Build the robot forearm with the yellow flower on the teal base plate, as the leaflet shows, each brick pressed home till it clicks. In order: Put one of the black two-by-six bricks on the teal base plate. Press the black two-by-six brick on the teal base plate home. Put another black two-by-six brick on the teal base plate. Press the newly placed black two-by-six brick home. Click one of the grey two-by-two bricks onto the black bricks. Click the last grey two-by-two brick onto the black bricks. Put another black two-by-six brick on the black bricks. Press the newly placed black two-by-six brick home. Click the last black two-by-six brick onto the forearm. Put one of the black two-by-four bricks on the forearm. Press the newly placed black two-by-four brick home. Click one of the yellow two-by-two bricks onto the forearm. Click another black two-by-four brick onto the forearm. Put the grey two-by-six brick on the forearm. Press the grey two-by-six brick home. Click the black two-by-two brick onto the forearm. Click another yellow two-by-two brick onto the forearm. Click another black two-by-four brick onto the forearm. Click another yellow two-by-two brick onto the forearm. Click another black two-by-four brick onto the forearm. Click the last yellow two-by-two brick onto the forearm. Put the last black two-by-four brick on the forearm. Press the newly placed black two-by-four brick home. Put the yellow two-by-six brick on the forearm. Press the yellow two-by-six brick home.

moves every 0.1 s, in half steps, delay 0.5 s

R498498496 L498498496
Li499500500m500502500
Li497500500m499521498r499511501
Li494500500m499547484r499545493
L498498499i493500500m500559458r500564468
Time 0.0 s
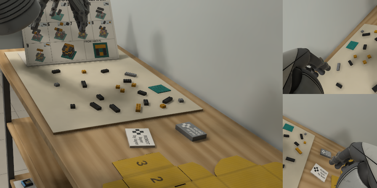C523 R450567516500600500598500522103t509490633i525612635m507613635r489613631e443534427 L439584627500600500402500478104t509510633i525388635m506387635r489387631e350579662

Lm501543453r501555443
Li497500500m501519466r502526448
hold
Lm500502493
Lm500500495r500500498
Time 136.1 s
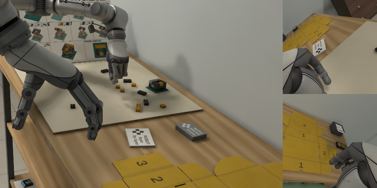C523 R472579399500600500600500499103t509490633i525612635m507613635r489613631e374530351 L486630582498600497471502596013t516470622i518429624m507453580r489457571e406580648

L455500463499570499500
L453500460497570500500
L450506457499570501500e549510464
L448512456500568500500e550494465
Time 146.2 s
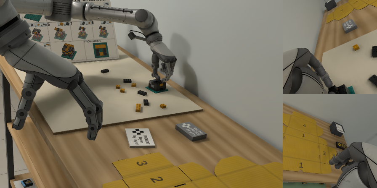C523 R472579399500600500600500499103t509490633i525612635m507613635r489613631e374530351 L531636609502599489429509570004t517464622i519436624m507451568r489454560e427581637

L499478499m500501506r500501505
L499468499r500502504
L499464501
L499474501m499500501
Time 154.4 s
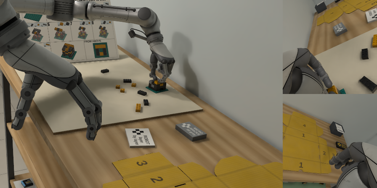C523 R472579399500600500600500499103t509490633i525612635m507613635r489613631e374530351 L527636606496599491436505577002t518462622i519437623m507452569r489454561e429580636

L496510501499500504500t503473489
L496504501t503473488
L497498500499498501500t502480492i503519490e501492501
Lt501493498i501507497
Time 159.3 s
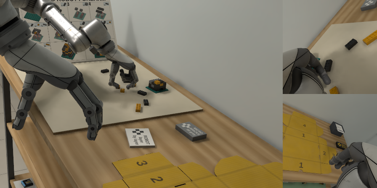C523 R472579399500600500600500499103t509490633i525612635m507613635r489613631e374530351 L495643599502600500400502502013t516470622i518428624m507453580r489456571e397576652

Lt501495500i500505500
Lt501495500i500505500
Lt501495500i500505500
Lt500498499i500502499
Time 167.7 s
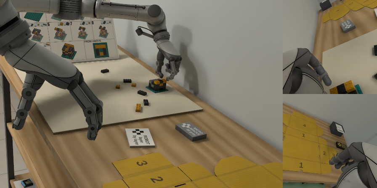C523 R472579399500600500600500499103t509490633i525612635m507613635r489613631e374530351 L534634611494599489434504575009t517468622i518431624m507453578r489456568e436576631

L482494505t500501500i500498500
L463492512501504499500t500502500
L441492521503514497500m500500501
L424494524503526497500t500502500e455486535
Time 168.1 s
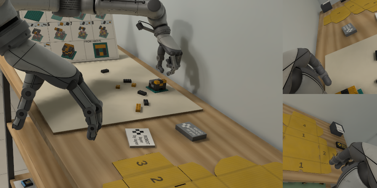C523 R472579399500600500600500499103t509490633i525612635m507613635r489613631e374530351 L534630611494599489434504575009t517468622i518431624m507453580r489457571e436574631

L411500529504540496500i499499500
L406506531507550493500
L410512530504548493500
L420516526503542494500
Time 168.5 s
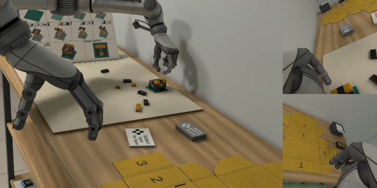C523 R472579399500600500600500499103t509490633i525612635m507613635r489613631e374530351 L531629612495599490435504576011t517468622i518430624m507453580r489457571e432574634

L440526520501530496500
L458534515501518499500
L476534508500510500500
L490526502
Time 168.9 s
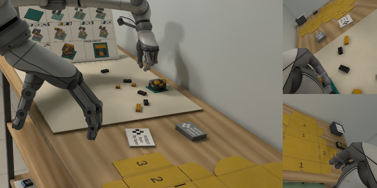C523 R472579399500600500600500499103t509490633i525612635m507613635r489613631e374530351 L511630619498600496462503592013t516470622i518429624m507453580r489457571e420571643

L496514499
hold
hold
hold
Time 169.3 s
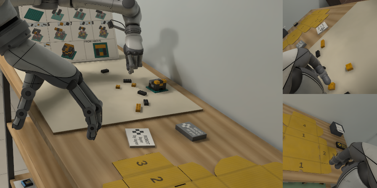C523 R472579399500600500600500499103t509490633i525612635m507613635r489613631e374530351 L500636623501600498480502598013t516470622i518428624m507453580r489457571e412572647

L497506503
L499514504
L499514504e510502496
L497510503e506502497
L497510503e506506497
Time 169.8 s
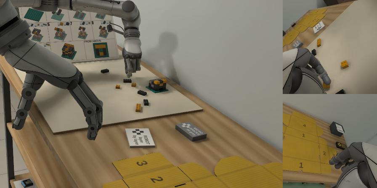C523 R472579399500600500600500499103t509490633i525612635m507613635r489613631e374530351 L499639623501600498481502598013t516470622i518428624m507453580r489457571e412574647

L497514500
L499510499
L499506499t500498500i500502500
Lt501495500i501506500
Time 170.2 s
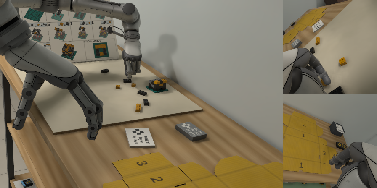C523 R472579399500600500600500499103t509490633i525612635m507613635r489613631e374529351 L499641624500600498481502598013t516470622i518428624m507453580r489457571e413574646

hold
Lt501495500i501506500
Lt501495500i501506500
Lt501495500i501506500
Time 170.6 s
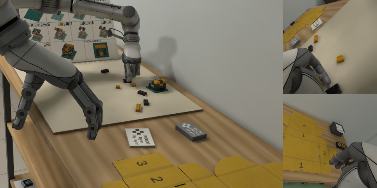C523 R472579399500600500600500499103t509490633i525612635m507613635r489613631e374530351 L499644624501600498481502598013t516470622i518428624m507453580r489457571e413575646

Lt501495500i500506500
Lt500498499i500502498
L497500500t501495498i501505497m500500498r500500498
Lt501494497m500500496r500500497
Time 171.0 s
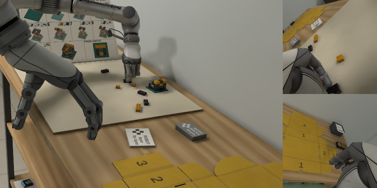C523 R472579399500600500600500499103t509490633i525612635m507613635r489613631e374530351 L499644624501600498481502598006t517465622i519434624m507453580r489457571e413576646

L497498500t501493497i501506497r500500497
L497484500t501492497i501507497m500500496r500500497
L499470499500494500500t501491497i501508496m500500497r500500497
L501456499500470500500
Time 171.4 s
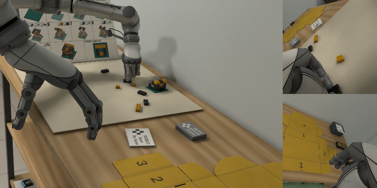C523 R472579399500600500600500499103t509490633i525612635m507613635r489613631e374530351 L499644624501600498481502598002t517463623i519438624m507453580r489457571e413575646

L501450499500446503500t501491497i501509496m500500497r500500497
L503454497499436501500
L510462493499432501500t501491497m500500497r500499497
L515472490499432501500t501491497m500500497r500499497
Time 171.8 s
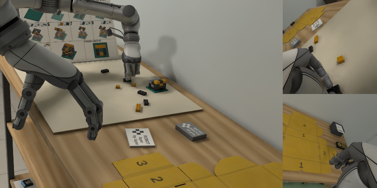C523 R472579399500600500600500499103t509490633i525612635m507613635r489613631e374530351 L499642624501600498480502598001t517463622i519437624m507453576r489457568e413575646

L520478488497432500500e477458506
L522486488499430499500t501491497m500499497r500499498e489468503
L522488485499432499500
L524492484499432499500
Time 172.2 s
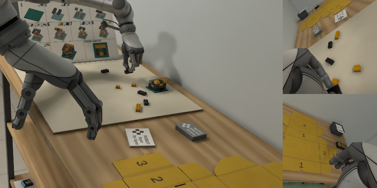C523 R472579399500600500600500499103t509490633i525612635m507613635r489613631e374530351 L500633624500600498444502583001t517463623i519438624m507453572r489456564e405567650

L525496483499432499500t501491497m500499499r500498499
L528498482497432497500
L528498482499432496500
L528500482500432497500
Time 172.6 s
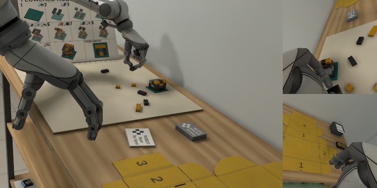C523 R472579399500600500600500499103t509490633i525612635m507613635r489613631e374530351 L505629622499600497411501545002t517463623i519438624m507452569r489455561e399558652

L532502481499432499500
L536506480499436499500t501491497
L538510478500444497500t501491497
L532512481501466499500t501491497
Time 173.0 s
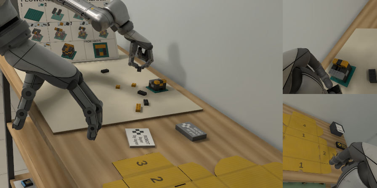C523 R472579399500600500600500499103t509490633i525612635m507613635r489613631e374530351 L510628619501600495400501496002t517463623i519438624m507451568r489453560e401562651

L522512485t501491497
L510508493t501491497
Lt501491497
L500498500t501491497
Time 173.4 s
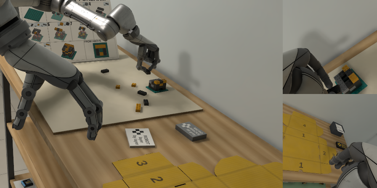C523 R472579399500600500600500499103t509490633i525612635m507613635r489613631e374530351 L518629615505600494413501450002t517463623i519438624m507451568r489453560e411573647

Lt501491497
Lt501491497
L500502500499496496500t501491497
L501504501496494493500t501491497
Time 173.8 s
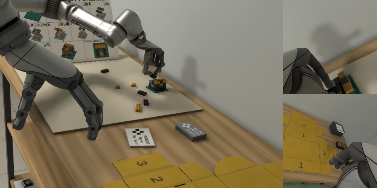C523 R472579399500600500600500499103t509490633i525612635m507613635r489613631e374530351 L522632612506600495419502442002t517463623i519438624m507451568r489453560e419579642

L500510500494496494500t501491497
L500514500t501491496
L499514499t501491496
L499510499t501491496
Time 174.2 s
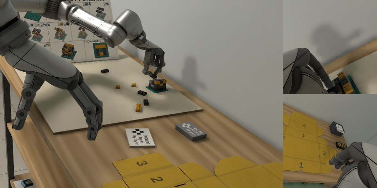C523 R472579399500600500600500499103t509490633i525612635m507613635r489613631e374530351 L523632612506600495419502441002t517463623i519438624m507451568r489453560e419579642

L499506499t500491497
L500500497t500491497
Lt500491497
Lt500491497
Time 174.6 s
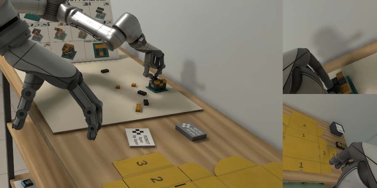C523 R472579399500600500600500499103t509490633i525612635m507613635r489613631e374530351 L523634612509599493421503439002t517463623i519438624m507451568r489453560e418581642

Lt500491497
Lt500491497
L497500500t500491497
L496500499500498500500t500491497
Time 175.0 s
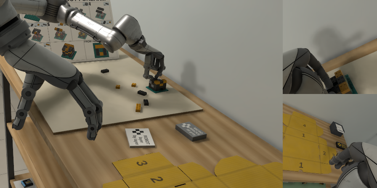C523 R472579399500600500600500499103t509490633i525612635m507613635r489613631e374530351 L524636611509599493421503439002t517463623i519437624m507451568r489453560e418582642

Lt500491497
L496500499t500491497
Lt500491497
Lt500491497
Lt500491497
L499502501t500488495i502511494m500500501r500501501
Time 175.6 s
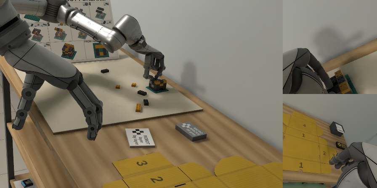C523 R472579399500600500600500499103t509490633i525612635m507613635r489613631e374530351 L524636611509599493421503439002t517463623i519437624m507451568r489453560e419582642

L499506501t501480491i504519489m500501502
L499512501t502473487i505525484m500500501
L499518501t502473487
L499524501501500501500t502473488m500500499
L500528500506500506500t502473488
L499532499506500508500t503473488m500500499r500499499
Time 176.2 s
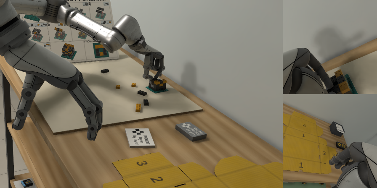C523 R472579399500600500600500499103t509490633i525612635m507613635r489613631e374530351 L523636611509599493421503439002t517463623i519438624m507451568r489453560e419582642

L499532501494500500500t503473489e497508500
L496532504486500492500t503473489
L494530503494500497500t503472488
L497528500507502510500t503472488
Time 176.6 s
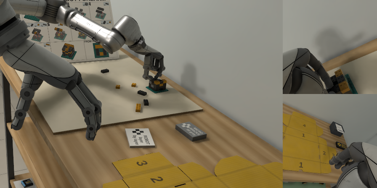C523 R472579399500600500600500499103t509490633i525612635m507613635r489613631e374530351 L523636611510599494421504439002t518463622i519437624m507451569r489454561e419583641

L499520499t503472488
L497512500497500503500t503472488
L496504501496498499500t503472488
L496498501t502479491i503519489
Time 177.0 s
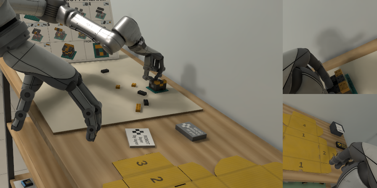C523 R472579399500600500600500499103t509490633i525612635m507613635r489613631e375530351 L523637611512599492422504438003t517464622i520438623m507451568r489453560e418583642

L496498501500498500500t501493498i501507497
Lt500501499i500500499
hold
Lt500502500i500499500
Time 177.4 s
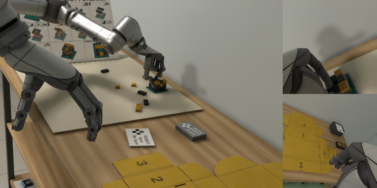C523 R472579399500600500600500499103t509490633i525612635m507613635r489613631e375530351 L523637611509599494421503438003t517463622i520438623m507451568r489453560e419582641

Lt500502500i500498500
Lt499504500i499496500
Li499495500
Li499495500m500501505r500502505
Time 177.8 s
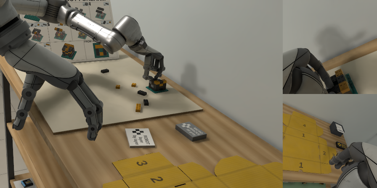C523 R472579399500600500600500499103t509490633i525612635m507613635r489613631e374530351 L523636611509599494422503437002t517463623i520438624m507451568r489453560e419582642

Lm500501506r500503507
L500496500m500500506r500503508
L500486500i499500500m499500507r500501506
L497476500m499500506r500501504
L497468500m500501505r500500503
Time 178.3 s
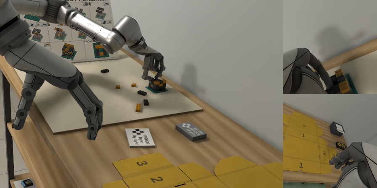C523 R472579399500600500600500499103t509490633i525612635m507613635r489613631e374530351 L523636611509599494422503437008t517467622i519434623m507451568r489453560e419582642

L497466500m500500502
L499476501m500500501
Lm500500501
hold
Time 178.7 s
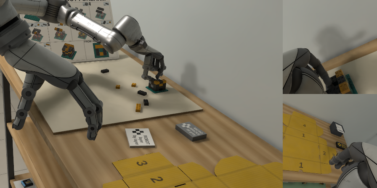C523 R472579399500600500600500499103t509490633i525612635m507613635r489613631e374530351 L523635611509599494422503437010t517468622i519431623m507452575r489456568e419582642

hold
L480494498t500502500i500498500
L460492495500506500500
L439492491501522501500e452468529
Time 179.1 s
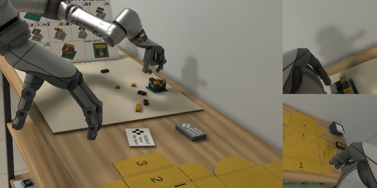C523 R472579399500600500600500499103t509490633i525612635m507613635r489613631e374530351 L523630611510599494422503437010t517468622i518431623m507453579r489456571e419579642

L426496490504538504500
L423502490506550506500
L426506490506556506500
L426510490507558504500
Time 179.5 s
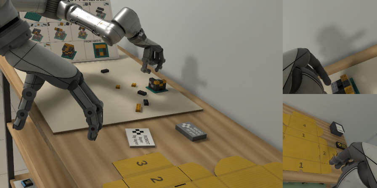C523 R472579399500600500600500499103t509490633i525612635m507613635r489613631e374530351 L522629611509599494422503437010t517468622i518431623m507453580r489456571e418579643

L428516491507554504500
L440526493506542503500
L457536495501528501500
L476536499501514501500
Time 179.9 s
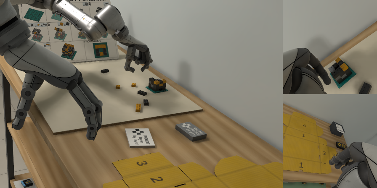C523 R472579399500600500600500499103t509490633i525612635m507613635r489613631e374530351 L506629609505600496407503463013t516470622i518429623m507453580r489456571e406570650

L489528500
L496514499500502500500
hold
hold
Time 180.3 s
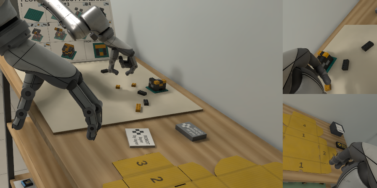C523 R472579399500600500600500499103t509490633i525612635m507613635r489613631e374530351 L492633607502600500400502498013t516470622i518429623m507453580r489456571e393561654

hold
L499506501
L499514504
L499516504500498500500
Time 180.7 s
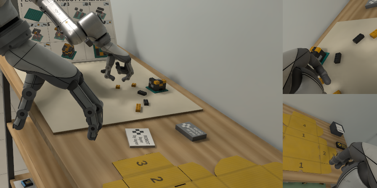C523 R472579399500600500600500499103t509490633i525612635m507613635r489613631e374530351 L490639607502600500400502502013t516470622i518429623m507453580r489456571e392563654

L497512503
L497512500
L497514500
L499512501
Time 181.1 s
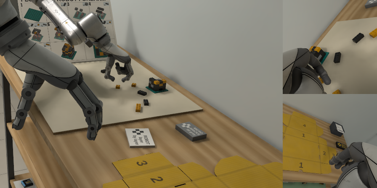C523 R472579399500600500600500499103t509490633i525612635m507613635r489613631e374530351 L490639607502600500400502502013t516470622i518429623m507453580r489456571e392563654

L499506501t500499500i500501500
Lt501496500i500504500
L499498499
Lt501496500i501505500
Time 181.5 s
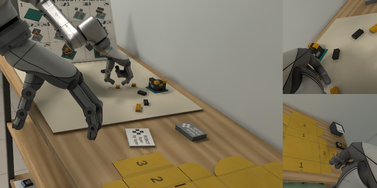C523 R472579399500600500600500499103t509490633i525612635m507613635r489613631e374530351 L490643607502600500400502501013t516470622i518429623m507453580r489456571e392565654

Lt501496500i501505500
Lt501496500
Lt501496500i500505500
Lt501496500i500505500
